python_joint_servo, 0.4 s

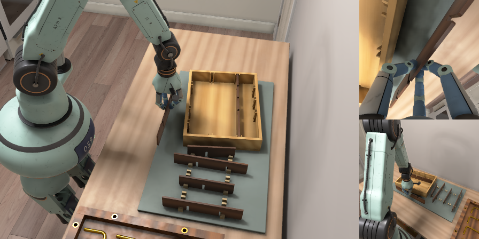R joints -25 22 128 -5 25 -152, 335 159 69, -1 0 -100, -100 -1 1, 0, tips 0 -11 146, 5 4 144, -5 4 146. Torso joints 312. Base. Camera 577 -768 1024, -14 67 -73, 98 21 0
arm.servo_j([-0.431, 0.387, 2.241, -0.081, 0.442, -2.650])
arm.gripper.move(0.000)
arm.move_thumb(0.000, -0.011, 0.146)
arm.move_index(0.005, 0.004, 0.144)
arm.move_middle(-0.005, 0.004, 0.146)
torso.move(0.312)
base.move(0.000, 0.000, 0.000)

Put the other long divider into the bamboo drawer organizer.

arm.servo_j([-0.435, 0.277, 2.175, -0.067, 0.615, -2.321])
arm.gripper.move(0.037)
arm.move_thumb(0.000, 0.017, 0.125)
arm.move_index(-0.026, -0.015, 0.112)
arm.move_middle(0.028, -0.016, 0.112)
